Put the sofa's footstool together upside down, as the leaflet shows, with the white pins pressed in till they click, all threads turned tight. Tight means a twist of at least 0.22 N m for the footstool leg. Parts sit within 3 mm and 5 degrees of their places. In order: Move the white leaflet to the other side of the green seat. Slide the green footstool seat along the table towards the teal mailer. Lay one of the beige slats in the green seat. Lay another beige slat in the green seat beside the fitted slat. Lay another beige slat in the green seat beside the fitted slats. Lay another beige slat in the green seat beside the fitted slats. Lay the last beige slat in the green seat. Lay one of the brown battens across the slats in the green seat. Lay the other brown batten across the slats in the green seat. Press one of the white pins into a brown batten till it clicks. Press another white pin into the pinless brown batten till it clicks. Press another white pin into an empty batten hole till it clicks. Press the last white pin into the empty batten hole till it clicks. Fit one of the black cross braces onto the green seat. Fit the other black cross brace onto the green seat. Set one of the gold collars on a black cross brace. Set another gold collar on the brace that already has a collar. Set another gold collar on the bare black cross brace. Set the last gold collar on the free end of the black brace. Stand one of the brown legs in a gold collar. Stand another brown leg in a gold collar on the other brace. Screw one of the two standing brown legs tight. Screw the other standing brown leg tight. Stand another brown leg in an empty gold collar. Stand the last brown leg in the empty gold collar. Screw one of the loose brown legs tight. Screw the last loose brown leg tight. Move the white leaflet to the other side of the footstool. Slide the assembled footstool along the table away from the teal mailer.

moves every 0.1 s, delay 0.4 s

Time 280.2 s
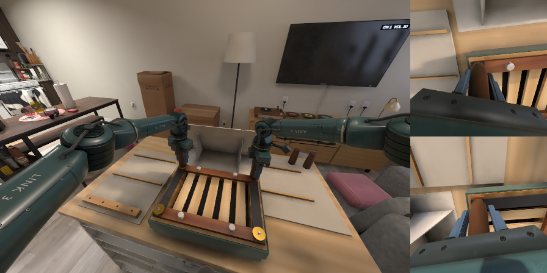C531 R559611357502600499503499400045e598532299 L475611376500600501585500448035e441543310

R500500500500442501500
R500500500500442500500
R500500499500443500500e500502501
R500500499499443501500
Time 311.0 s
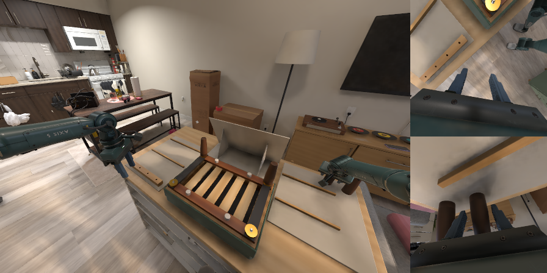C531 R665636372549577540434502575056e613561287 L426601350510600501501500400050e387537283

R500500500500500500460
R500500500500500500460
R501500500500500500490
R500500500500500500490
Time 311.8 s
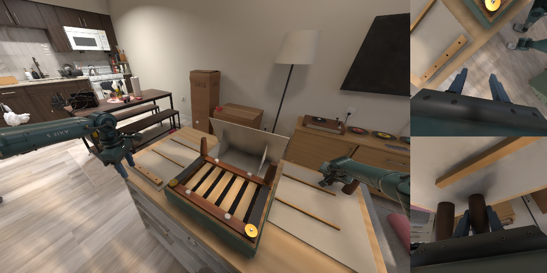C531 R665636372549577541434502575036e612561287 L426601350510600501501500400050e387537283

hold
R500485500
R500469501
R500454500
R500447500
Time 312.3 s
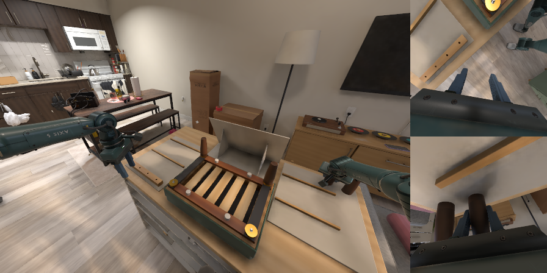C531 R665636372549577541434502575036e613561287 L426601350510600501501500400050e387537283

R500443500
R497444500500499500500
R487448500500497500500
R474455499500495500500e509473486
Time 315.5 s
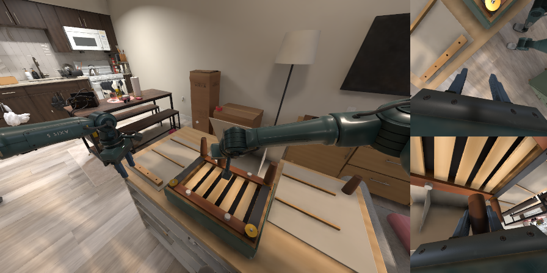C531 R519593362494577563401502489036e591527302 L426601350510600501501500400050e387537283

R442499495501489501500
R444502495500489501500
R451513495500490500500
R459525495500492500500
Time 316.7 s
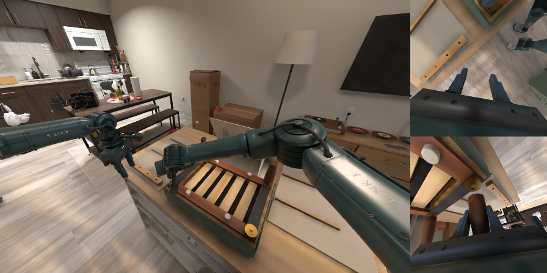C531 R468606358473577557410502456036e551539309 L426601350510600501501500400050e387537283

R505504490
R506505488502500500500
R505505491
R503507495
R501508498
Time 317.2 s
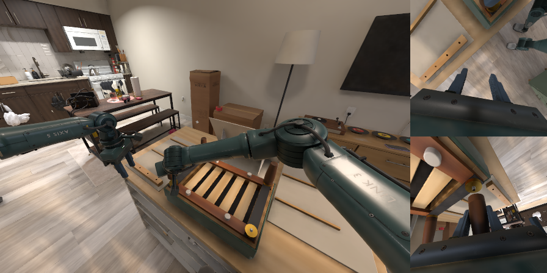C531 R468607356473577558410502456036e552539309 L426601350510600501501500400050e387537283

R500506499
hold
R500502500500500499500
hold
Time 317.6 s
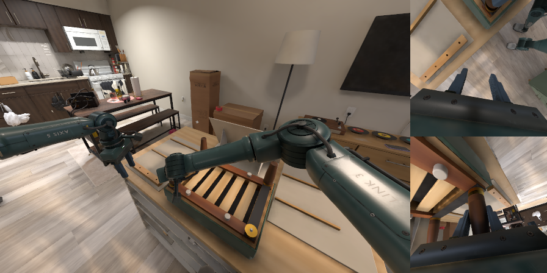C531 R470609353473576559410503456036e553540309 L426601350510600501501500400050e387537283

hold
R500502500500500499510
hold
hold
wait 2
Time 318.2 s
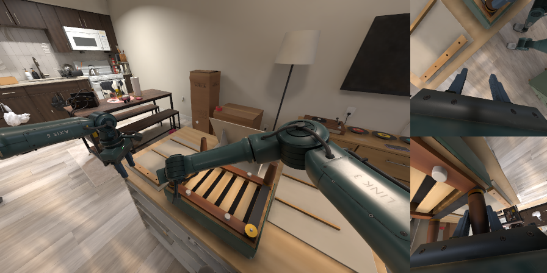C531 R470610353473576559410503456036e553541309 L426601350510600501501501400050e387537283

hold
R500486500
R501470500
R502455500
R504449500
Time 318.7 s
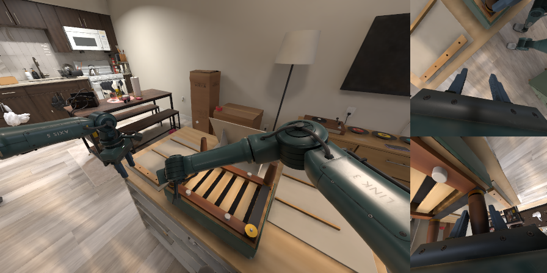C531 R470610353474576559410503456046e553541309 L426601350510600501501500400050e387537283

R514451500500502500500
R528458501500505500500
R542473501500508500500
R551488501500510500511
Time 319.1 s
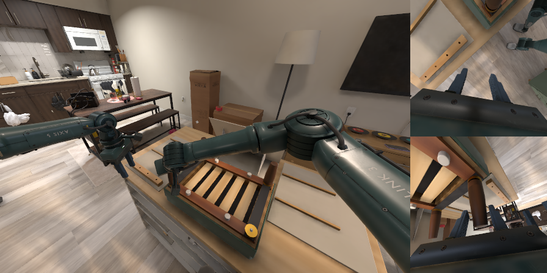C531 R471594353474576559410503456046e556531309 L426601350510600501501500400050e387537283

R556498501499511500500e541491492
R557502502499511500500e541493490
R557502501500511500500
R557503501500511500500
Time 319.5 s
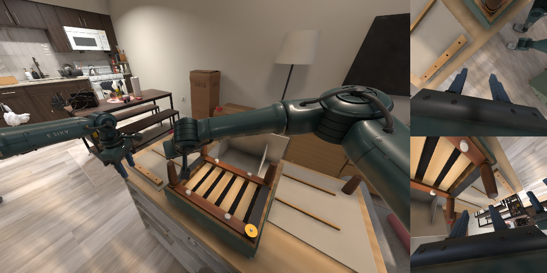C531 R484581353479576561407503464046e565523307 L426601350510600501501500400050e387537283

R557502501500511500500
R557503501500511499500
R557503501500511499500
R557503501500511500500
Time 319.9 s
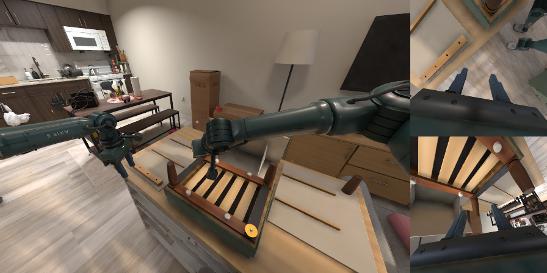C531 R511582353489576564402502481057e587521301 L426601350510600501501500400050e387537283

R557502501500510500500e535503476
R557502500500510500500e533503474
R557502500500511500500e531505473
R557503500500511500500
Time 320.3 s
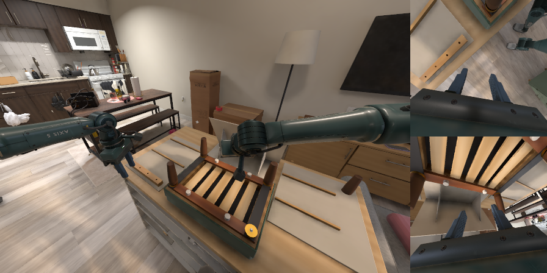C531 R532583353498576565400502495057e599522296 L426601350510600501501500400050e387537283

R557502501500511500500
R557502500499511500500
R557502500500511499500
R557502500500511499500
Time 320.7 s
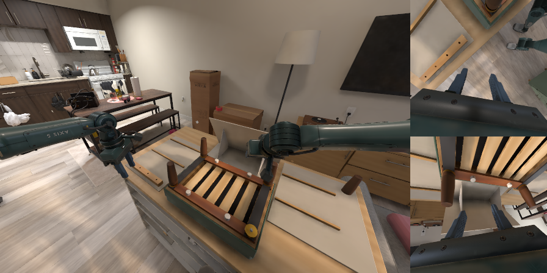C531 R556584353508576564401502510057e614524285 L426601350510600501501500400050e387537283

R557502500500511500500e516507473
R557502500500511500500
R556502500500511500500
R557502500500511500500
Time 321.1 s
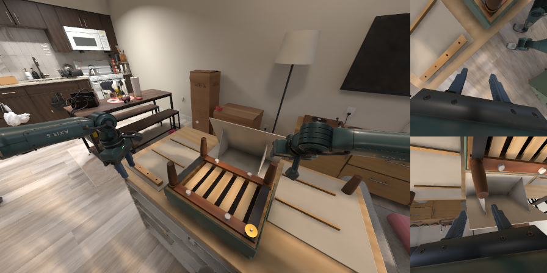C531 R580585353518576562403502525057e625529272 L426601350510600501501500400050e387537283

R557502500500511500500
R557502500500511500500
R556502499500510500500
R556502499500510500500e504504488
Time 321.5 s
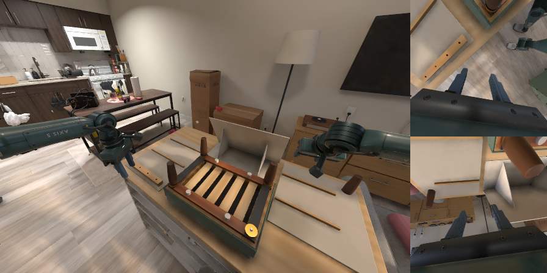C531 R607586353528577558409501542057e633533259 L426601350510600501501500400050e387537283

R556502499500511499500e502501493
R557502500500511499500e501501497
R556502500500511500500e500501500
R556504499500511500500
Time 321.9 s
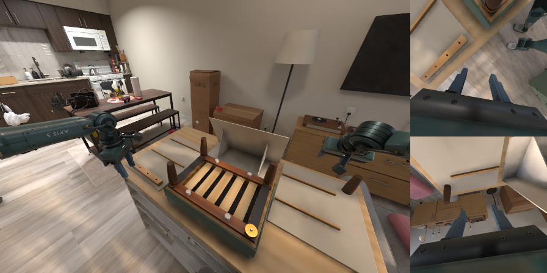C531 R628587352535577553416501554057e635536254 L426601350510600501501500400050e387537283

R553511499501510500500
R547523499500509500500
R533537500500507500500
R518548501
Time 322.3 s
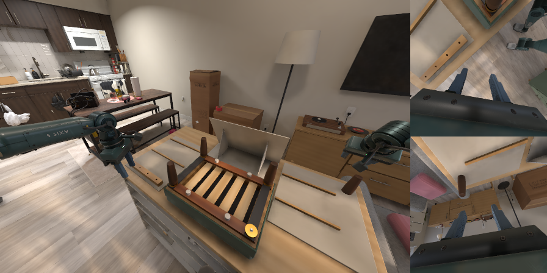C531 R655588352544577546427501568057e635537252 L426601350510600501501500400050e387537283

R507554500500501500500
R501553500
R499544500
R498532500
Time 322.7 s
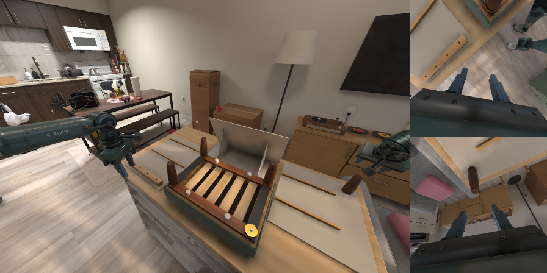C531 R670602351548577542434501575057e634539257 L426601350510600501501501400050e387537283

R499517500
hold
hold
hold
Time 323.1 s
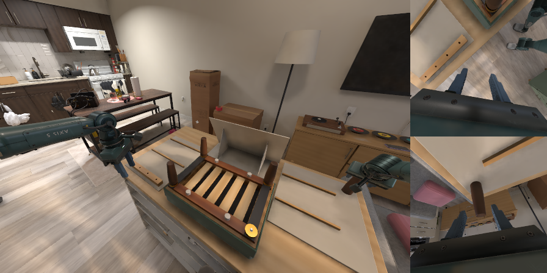C531 R671619351549577541434501575057e632543262 L426601350510600501501500400050e387537283

hold
R504509504500501499500
R509518508
R513527512e488522522
R515529513
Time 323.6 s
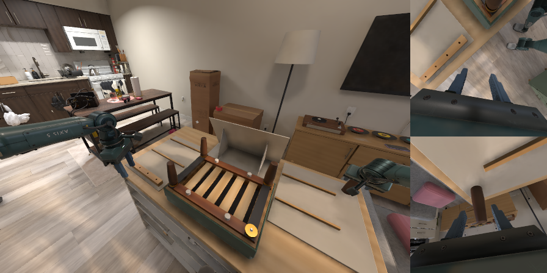C531 R671622351548577542434501575057e632545264 L426601350510600501501500400050e387537283

R513526509
R509517507
R505508503500501500500
hold
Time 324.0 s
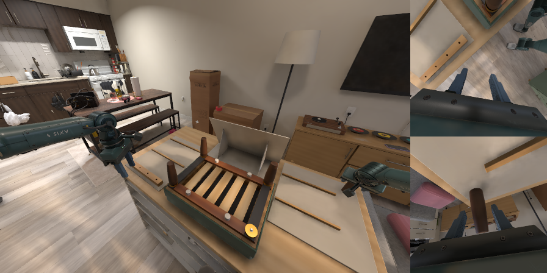C531 R675630355550577541434502575057e629549269 L426601350510600501501501400050e387537283

hold
R500500500500500500460
R500500500500500500460
R500500500500500500460
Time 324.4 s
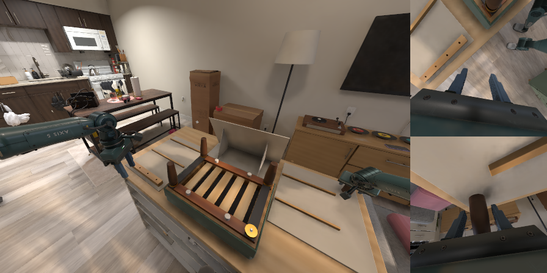C531 R678636358550577541435502576057e623557276 L426601350510600501501500400050e387537283

R500500500500500500460
R501500499500500500463
R500500500
hold
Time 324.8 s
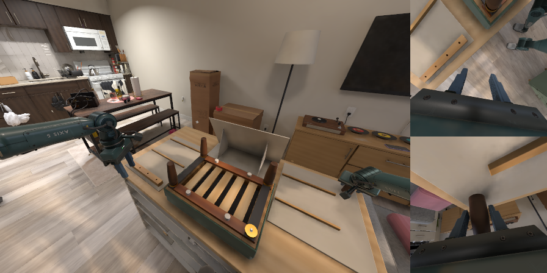C531 R678636358550577541435502576041e623557276 L426601350510600501501500400050e387537283

hold
R497486499 L501486500
R492473497 L505473500500499500500
R477470491500501500500e518477475 L519468500500494501500
R461478485500502500500e518483471 L535473501499489502506
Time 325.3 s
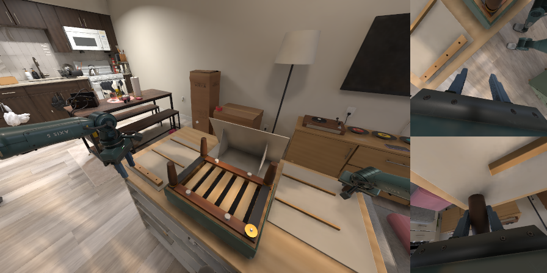C531 R678636358550577541435502576036e623557276 L426601350510600501501500400050e387537283

R452483482500503500500 L546478502499486503500
R450487480500503500500 L549483501499485504500
R448488480500503500500 L550485500499485504500
R448489480500503500500 L550486501500485503500e533484521
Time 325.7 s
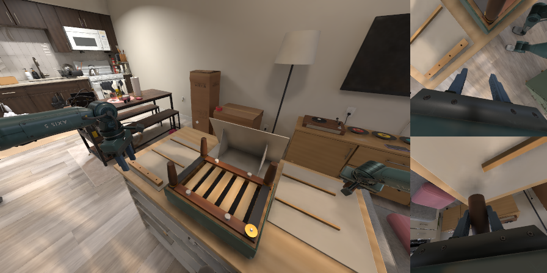C531 R671627355550577540436502576036e628551270 L432591350509600501507500400050e388533284

R449489481500503500500 L550488501500485503500
R449490480499503500500 L546493500499486503500
R449490480499503500500 L531506500499491502500
R448489480500503500500 L515518500500495500500
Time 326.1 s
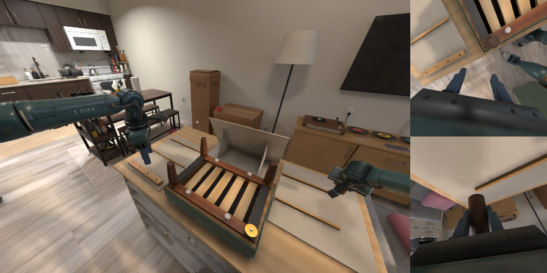C531 R647621346552576538439502580036e633546259 L455582350503600501531500405056e403526295

R447489480500503500500e495496514 L504515500
R447490479499503500500
R448490480499503500500 L500500500
R449491479499503501500
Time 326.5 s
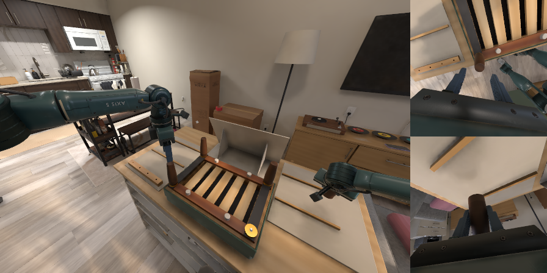C531 R629616339554576537442501582036e633546258 L468583351499600500544500410056e412524300

R448491479499503501500
R448490480499503500500
R448490480499503500500
R448490480500503500500e470497540
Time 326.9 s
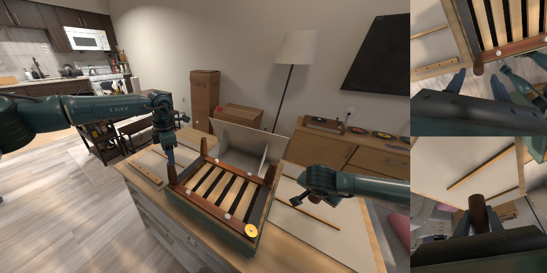C531 R604611329555576534446501584036e630545267 L469586351500600501545501410056e413525301

R448490479500503500500e463489542 Le500500500
R449489480499503500500e454478543
R449489480499503500500e450474540
R449490480499504500500e443471536
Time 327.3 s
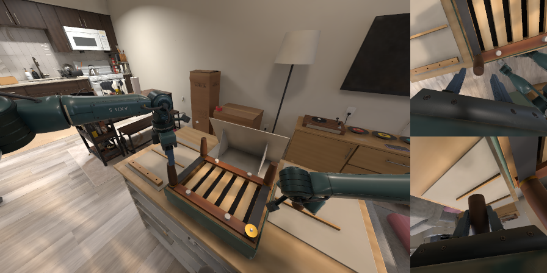C531 R582607321557576532450501587036e620545282 L469586351500600501544501410056e413525301

R450494479e437470530
R454499481499503500500e436471522
R469510487e451483513
R486520495e471495507
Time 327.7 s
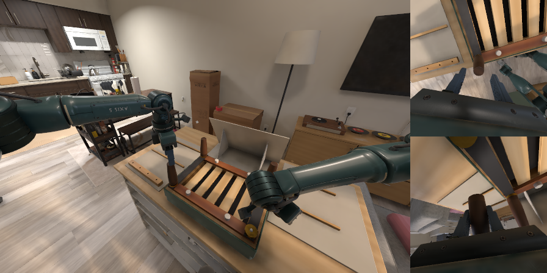C531 R563603314558576530453501588036e605538295 L469586351500600501544501410056e413525301

R497516499500501501500e488501503
hold
hold
R500500500
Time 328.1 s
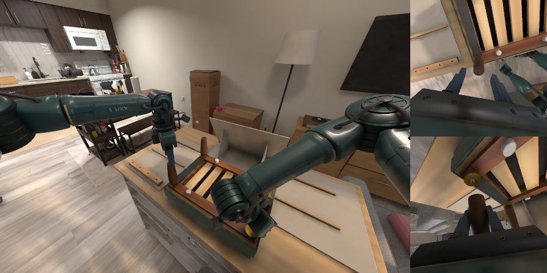C531 R548604307560575528456502590036e581527305 L469585351500600501544501410056e413525301

hold
hold
hold
R494500497
R488501495501499500500
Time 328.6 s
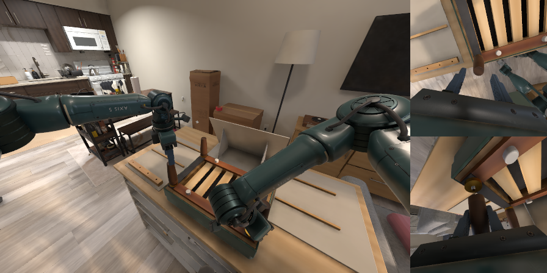C531 R547607307559576527457501590036e578527306 L469585351500600501544501410056e413525301

R487502494
R489504495
R494506497
R498508499
hold
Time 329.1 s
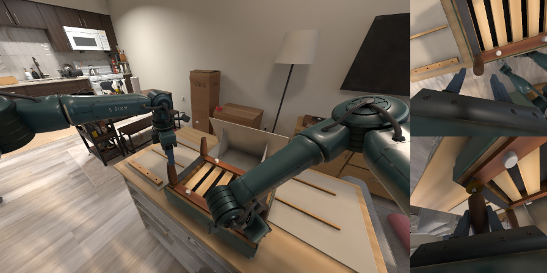C531 R545607306559576528456501590036e575528307 L469585351500600501544501410056e413525301

hold
hold
L500510500499500501500
L500521500
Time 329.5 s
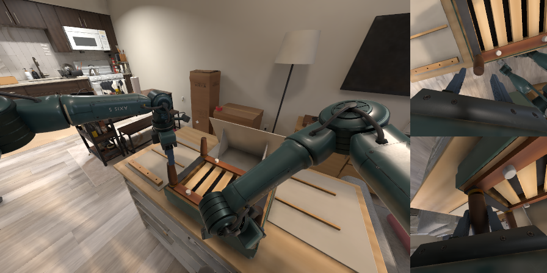C531 R542609305559575529456500590036e571530308 L469585351500600501544501410056e413525301

L500532500
L500537500
L500539499
R500503500500500501510 L500537500500500500489
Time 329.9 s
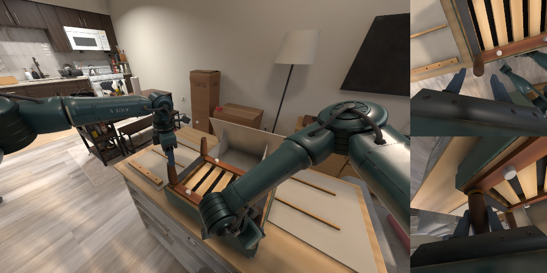C531 R542609305559575529456500590036e571530308 L469588351499600500544500410056e413526301

L500529500
R501502500500500500500 L500519500
L500509500
hold
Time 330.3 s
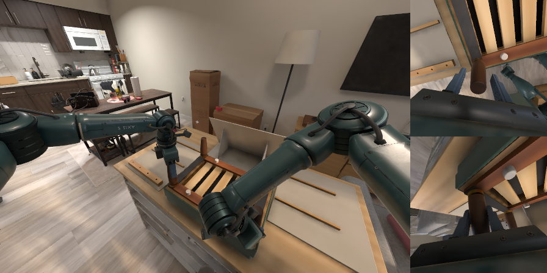C531 R542609305559575529456500590036e571530308 L469603350499600500544500410056e413533303

hold
hold
hold
hold
